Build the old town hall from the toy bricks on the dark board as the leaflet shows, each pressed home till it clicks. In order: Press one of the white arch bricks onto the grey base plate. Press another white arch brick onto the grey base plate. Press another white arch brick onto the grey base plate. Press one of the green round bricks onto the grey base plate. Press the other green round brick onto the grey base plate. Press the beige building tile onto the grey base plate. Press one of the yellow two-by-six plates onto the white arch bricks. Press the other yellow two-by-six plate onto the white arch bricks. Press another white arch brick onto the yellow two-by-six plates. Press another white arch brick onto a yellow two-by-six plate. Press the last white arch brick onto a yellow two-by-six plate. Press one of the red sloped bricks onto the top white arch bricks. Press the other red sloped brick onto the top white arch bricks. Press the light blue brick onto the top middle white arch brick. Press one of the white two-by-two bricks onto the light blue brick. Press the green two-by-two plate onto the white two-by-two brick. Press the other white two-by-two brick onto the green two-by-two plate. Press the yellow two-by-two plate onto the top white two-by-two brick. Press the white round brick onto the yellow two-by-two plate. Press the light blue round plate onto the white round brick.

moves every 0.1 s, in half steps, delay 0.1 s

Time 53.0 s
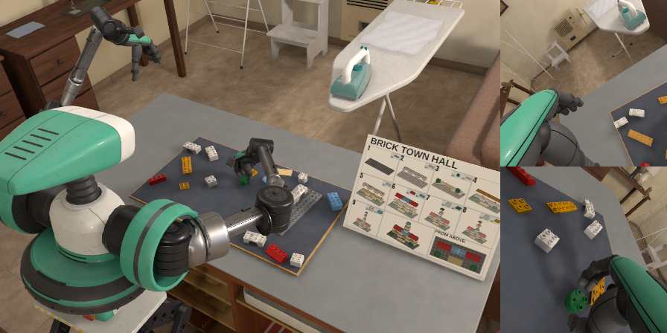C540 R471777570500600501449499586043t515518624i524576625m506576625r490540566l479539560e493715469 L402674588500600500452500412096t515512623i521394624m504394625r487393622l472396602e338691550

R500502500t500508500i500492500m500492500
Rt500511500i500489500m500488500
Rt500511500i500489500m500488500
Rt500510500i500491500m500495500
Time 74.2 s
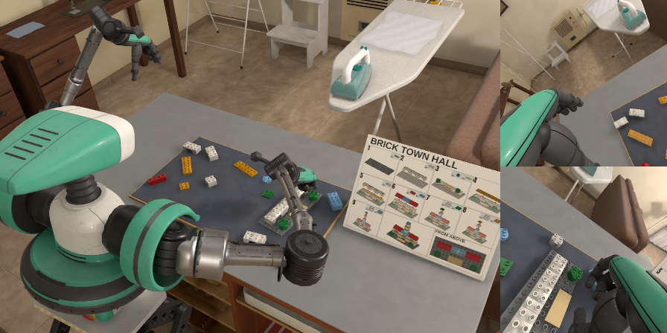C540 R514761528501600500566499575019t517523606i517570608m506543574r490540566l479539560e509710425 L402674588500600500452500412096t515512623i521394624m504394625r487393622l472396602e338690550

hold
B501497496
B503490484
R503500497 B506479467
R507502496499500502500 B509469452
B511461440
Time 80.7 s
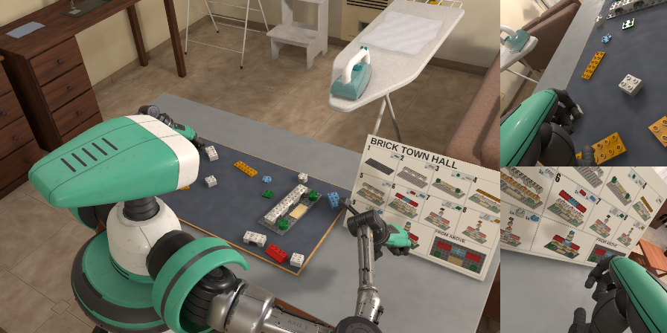C540 R568761465500600500588500547019t517523606i517570608m506543574r490540566l479539560e527710370 L418769596500600499402500482026t516481607i516425607m506457574r490460566l478462559e344727529

L488528505
hold
hold
hold
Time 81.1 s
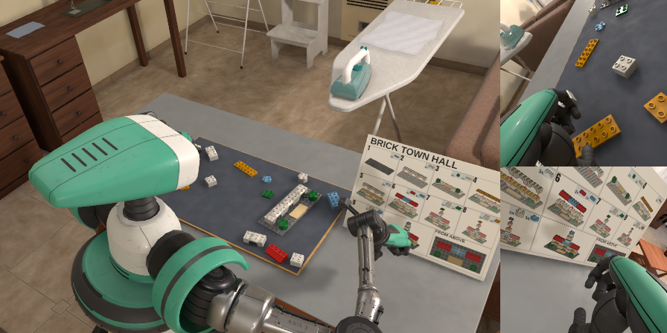C540 R568761465500600500588500547019t517523606i517570608m506543574r490540566l479539560e527710370 L415776598500600500401500483026t516481607i516425607m506457574r490460566l478462559e344729528

hold
L499516504500502500500
L498532508
L498538508
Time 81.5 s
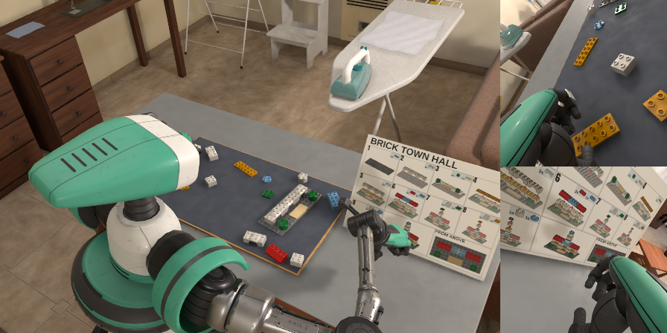C540 R568761464500600500588500547019t517523606i517570608m506543574r490540566l479539560e527710370 L415778598500600500401500484026t516481607i516425607m506457574r490460566l478462559e344729528

L499534504
L500522500
L498510499
hold
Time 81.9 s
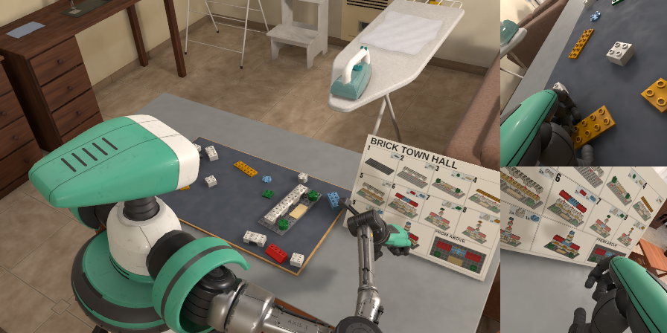C540 R568761465500600499588500547019t517523606i517570608m506543574r490540566l479539560e527710370 L415784599500600500401500484026t516481607i516425607m506457574r490460566l478462559e346732528

hold
L500502500t500497500i500502501
Lt501495500i501504501
Li501504501
Li500505500
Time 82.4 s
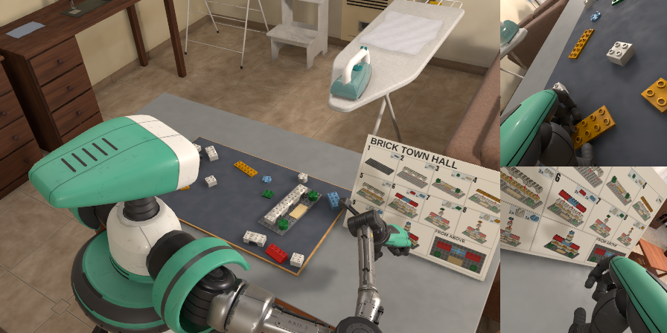C540 R568761464500600500588500547019t517523606i517570608m506543574r490540566l479539560e527710370 L415784599500600500401500484022t517478607i517426608m506457574r490460566l478462559e346732528

Li500505500
Li500505500
Lt500498500i501505501
Lt500497500i500505501
Lt500499500i500501500
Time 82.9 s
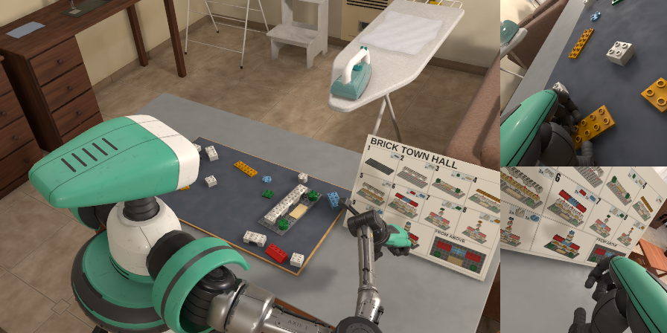C540 R568761464500600500588500547019t517523606i517570608m506543574r490540566l479539560e527710370 L415784599500600500401500484017t517476607i517431608m506457574r490460566l478462559e346732528

Lt500499499i500502499m500500499l501499500
Lt500497498i501504498m500500497r500500498l501499498
Lt500495498i501506498r500500497
L501500498m500500497l501500497
L508486494500502500500t500494499i501507498m500500497r500500497
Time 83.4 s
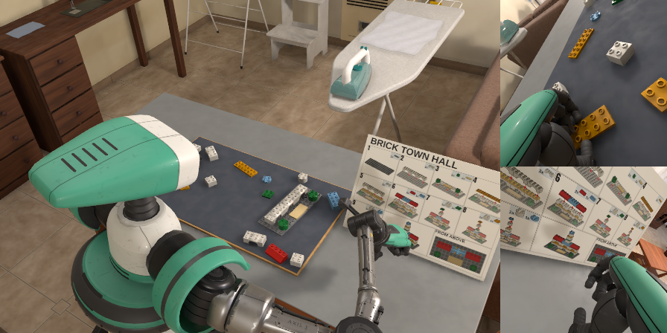C540 R568761465500600500588500547019t517523606i517570608m506543574r490540566l479539560e527710370 L415784599500600500401500484015t517475606i517432607m506457572r490460564l479461558e346732528

L518470489500506500500m500500497r500500497l500500498
L545460476500512500500m500500497r500500497l500500498
L570460463500518500500m500500497r500500497l500500498
L587462453500522500500
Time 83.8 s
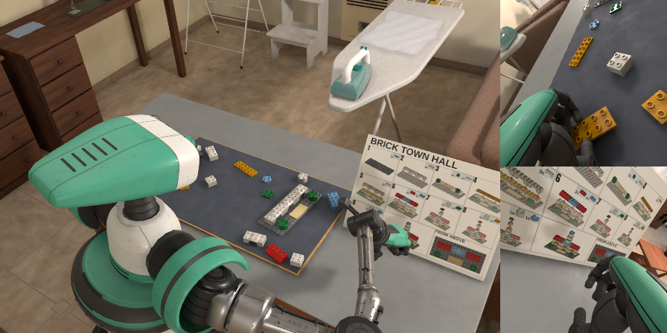C540 R568761465500600499588500547019t517523606i517570608m506543574r490540566l479539560e527710370 L419780596500600500401500489015t517475607i517433607m506456568r490460561l479461555e347730529

L595464449498524499500m500500497r500499497l500499498
L597472448498526499500
L600480447498526499500
L600486445499526498500t501494497m500499498r499499499l500499498
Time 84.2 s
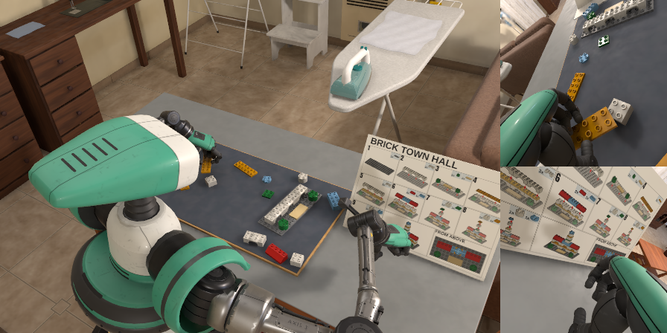C540 R568761465500600499588500547019t517523606i517570608m506543574r490540566l479539560e527710370 L438772586499600500400499506015t517475607i517433607m506456565r490459558l479460553e354731534

L600488447499526498500
L600490447501526498500
L602492447501526498500r500498499l500499500
L602494445500526500500
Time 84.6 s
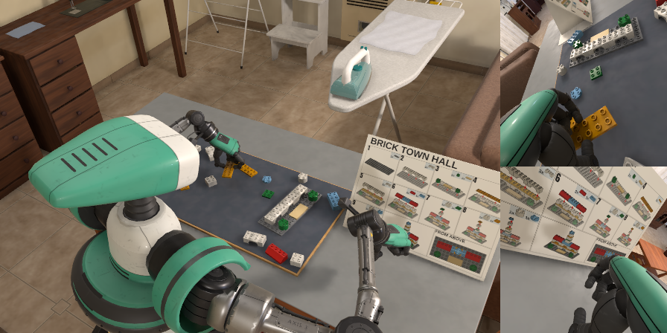C540 R568761465500600499588500547019t517523606i517570608m506543574r490540566l479539560e527710370 L460770575500600499403500525016t518475607i517433608m506455563r490459557l478459551e369735538

L600496445498526499500
L600500445498526499500
L600502447501526498500
L600502447501526498500
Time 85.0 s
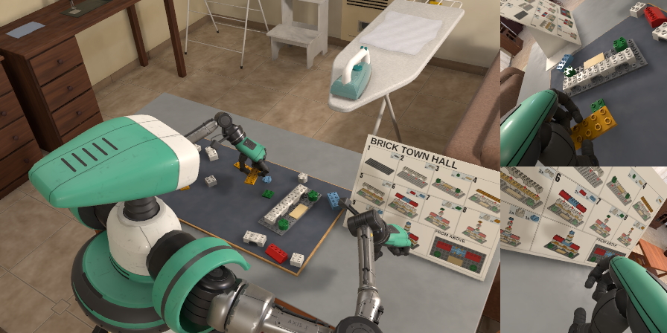C540 R568761465500600499588500547019t517523606i517570608m506543574r490540566l479539560e527710370 L481769563499600499410500544016t518475607i517433608m506455563r490457556l478458551e389738539

L600504447501524498500
L593506449500522500500
L580506456500520500500
L557510469501516498500
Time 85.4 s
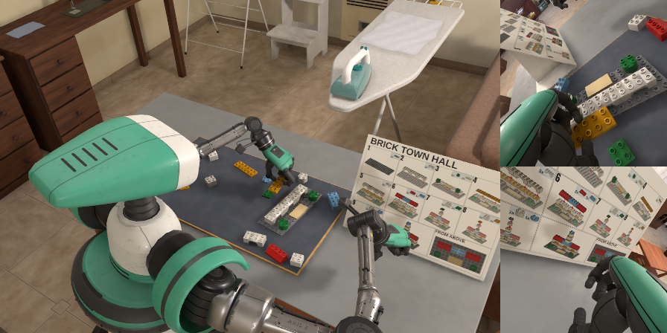C540 R568761465500600499588500547019t517523606i517570608m506543574r490540566l479539560e527710370 L502770552499600499419500559016t518475607i517433608m506455563r490457556l478458551e410736536

L535516481501510498500
L515512492
hold
hold
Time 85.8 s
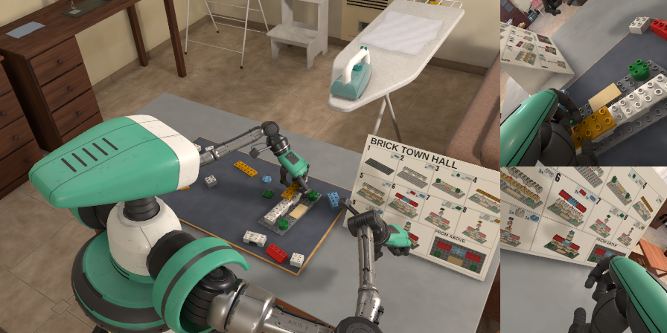C540 R568761465500600499588500547019t517523606i517570608m506543574r490540566l479539560e527710370 L511773547499600499425500566016t518475607i517433608m506455563r490457556l478458551e420733533

hold
L505508497496504507500
L510514495492506512500
L508512494493504510500
